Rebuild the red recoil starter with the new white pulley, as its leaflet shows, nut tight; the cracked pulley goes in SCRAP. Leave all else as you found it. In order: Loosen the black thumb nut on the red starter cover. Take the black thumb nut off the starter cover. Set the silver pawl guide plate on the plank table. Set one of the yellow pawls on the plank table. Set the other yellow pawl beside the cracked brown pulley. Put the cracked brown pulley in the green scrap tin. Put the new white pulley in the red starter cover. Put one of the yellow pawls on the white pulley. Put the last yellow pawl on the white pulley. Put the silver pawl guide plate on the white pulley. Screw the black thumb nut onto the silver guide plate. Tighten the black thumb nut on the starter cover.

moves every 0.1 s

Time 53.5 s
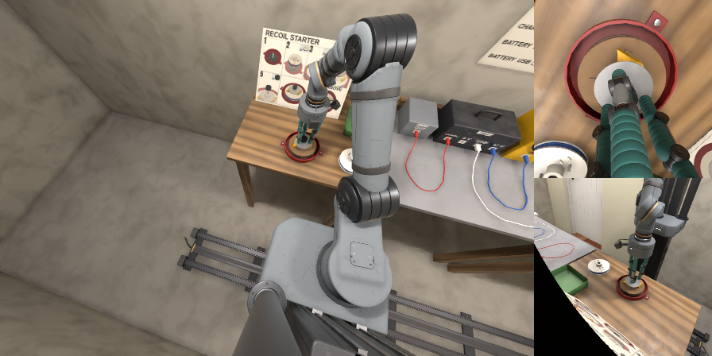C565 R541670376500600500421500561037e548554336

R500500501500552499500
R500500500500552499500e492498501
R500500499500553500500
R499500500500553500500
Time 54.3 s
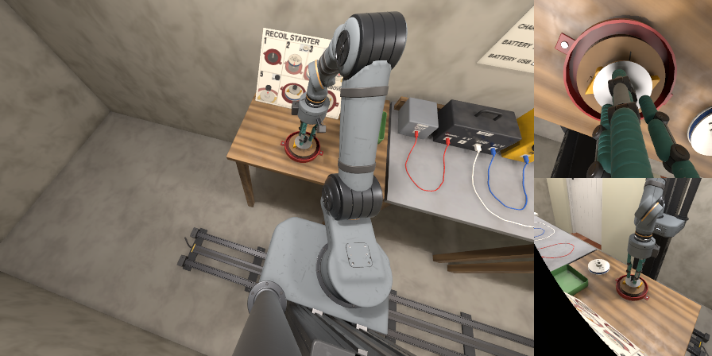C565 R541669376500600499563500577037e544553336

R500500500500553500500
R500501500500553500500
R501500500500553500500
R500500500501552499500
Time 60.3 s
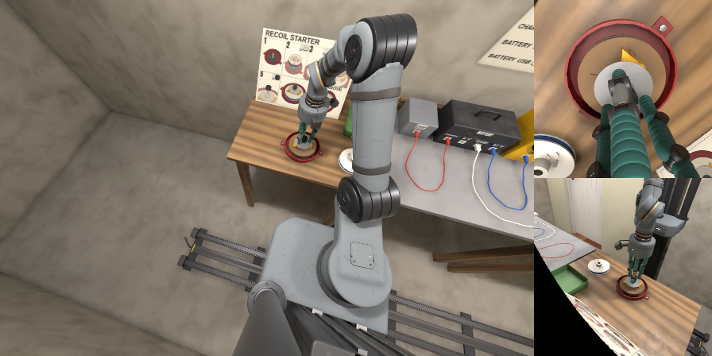C565 R541669376500600500411500545037e548554336

R500500501500545500500
R500500500500553500500
R500500500500552500500
R500499500500552500500
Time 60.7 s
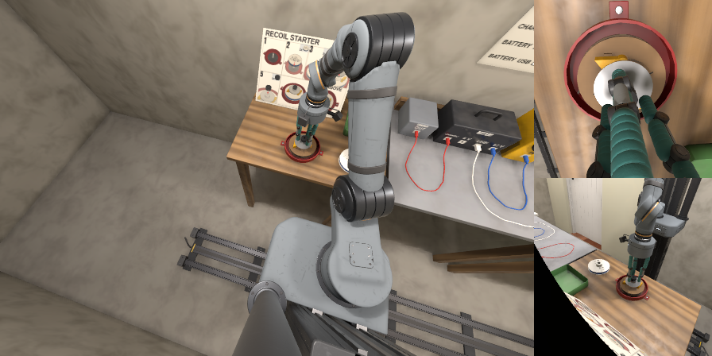C565 R541669376500600500469500595037e547553336

R500499500500553500500e492498501
R500500500500553500500
R499501500500553499500
R500500500500552499500
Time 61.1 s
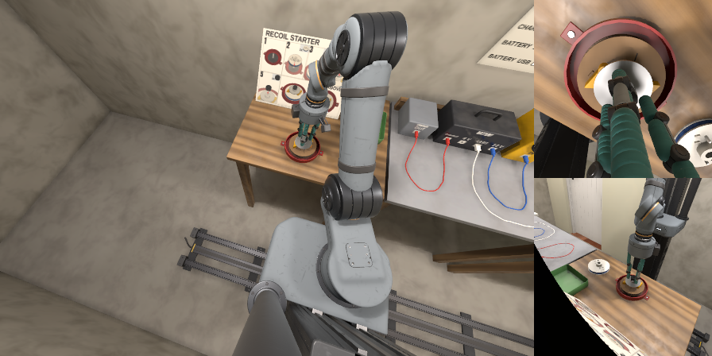C565 R541670375500600500547500588037e544553336

R501500500500552500500
R500500500500553500500
R500500500500553500500
R500500501500552500500
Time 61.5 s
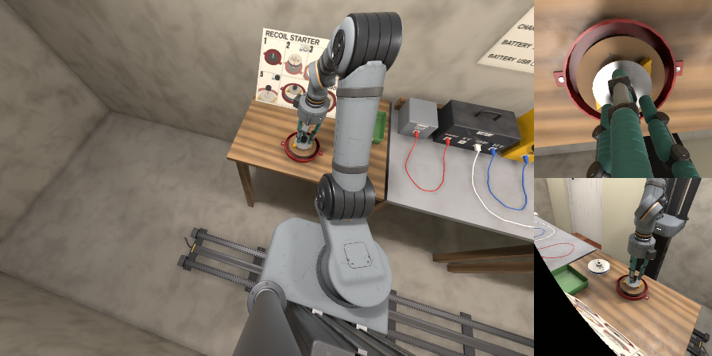C565 R541670375500600500596500527037e543553336

R500500500500552500500
R500500500500553499500
R500500500500553499500
R500500500500553500500
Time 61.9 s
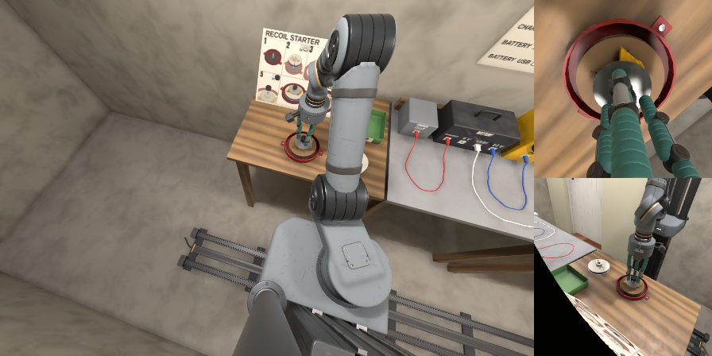C565 R541670375500600499586499450037e541553336

R500500500501553500500
R500500501500552499500
R499500500500552499500
R500500500500553500500
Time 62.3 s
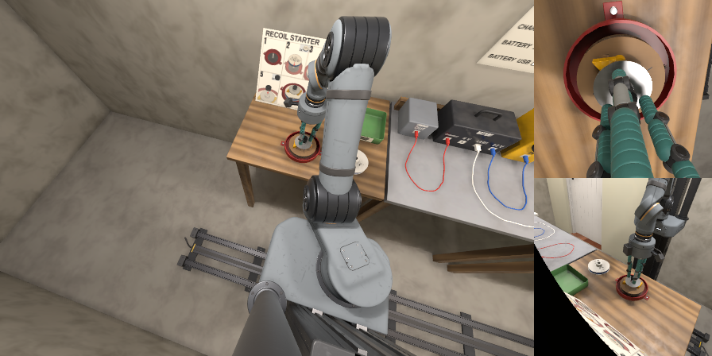C565 R541670375500600499524499403037e539554335

R500500500501553500500
R500500500500552500500
R500500500500552499500
R500500500500553499500
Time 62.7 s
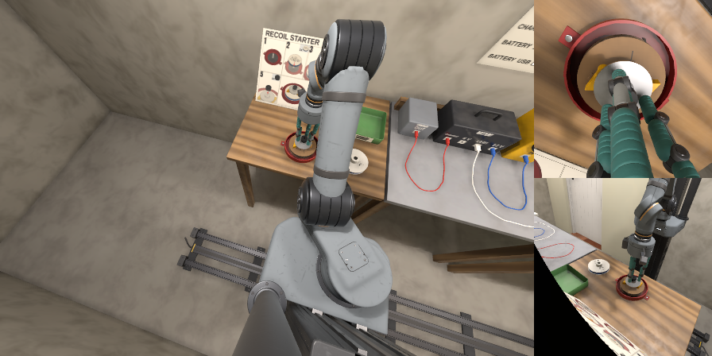C565 R541670375500600499447500415037e537555335

R500500500500553500500
R500500500500552500500
R500500500500550499500
R500500500500538499500
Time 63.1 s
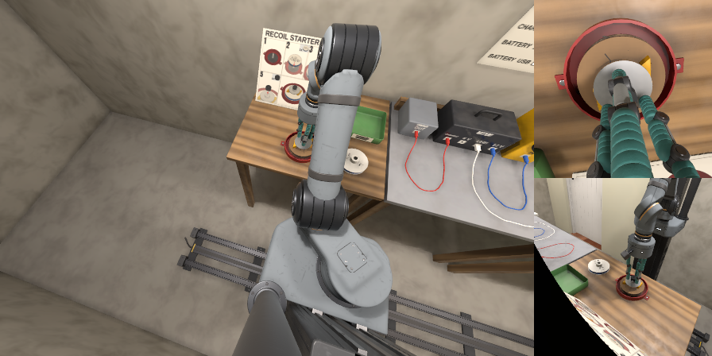C565 R541670376500600499403500475037e536556334

R500500500500524500463
R500500500500511500500
hold
hold
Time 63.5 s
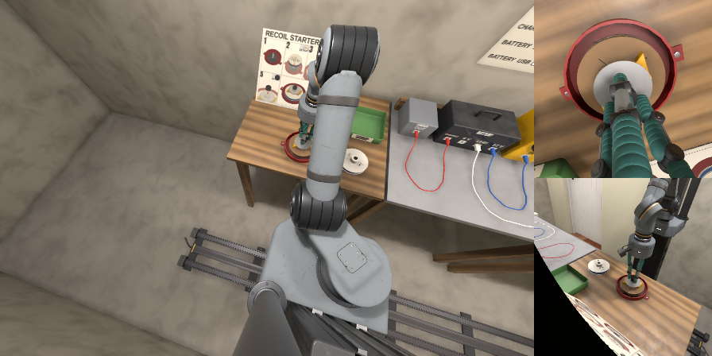C565 R541670375500600499400500490028e535556333

hold
R500500500500500500500
hold
hold
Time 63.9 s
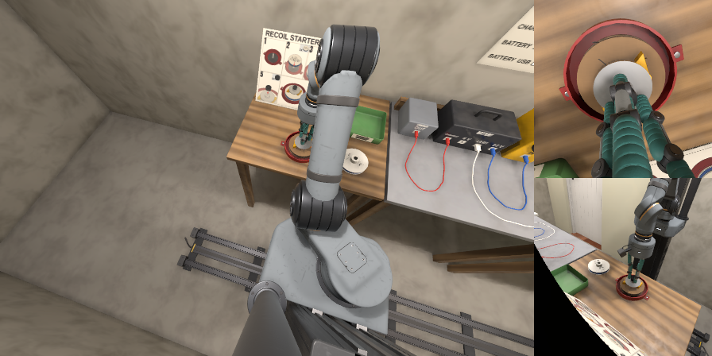C565 R541670375500600499400500490026e535556333

hold
R500500500500478500500
R500500500500456500500
R500500500500448500500
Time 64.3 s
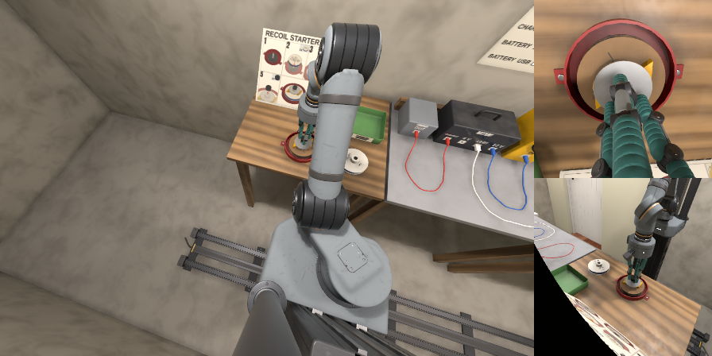C565 R541670376500600499409500459026e536556334

R500500500500447500500
R500500500500447500500
R500499500500447500500
R500499500500447500500
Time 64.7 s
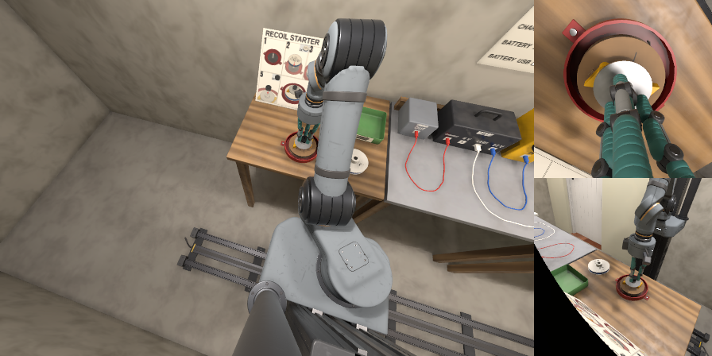C565 R541670375500600500476500403026e537554335

R500499500500447500500
R500499500500448500500
R500499500500448500500
R500499500500447500500
